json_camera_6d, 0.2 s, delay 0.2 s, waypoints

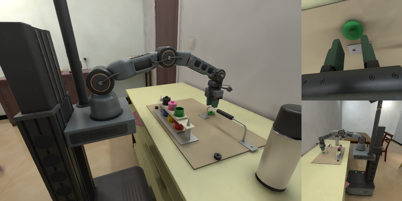R 383 26 843, 4 93 37, 31 34 -89, 33. Base. Camera 1181, -4 -93 -37
{"arm": {"position": [0.383, 0.026, 0.843], "rotation": [0.951, -0.146, 0.273, 0.307, 0.343, -0.888], "gripper": 0.033}, "base": [0.000, 0.000, 0.000]}

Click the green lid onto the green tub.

{"arm": {"position": [0.383, 0.033, 0.846], "rotation": [0.950, -0.151, 0.272, 0.308, 0.343, -0.887], "gripper": 0.033}, "base": [0.000, 0.000, 0.000]}
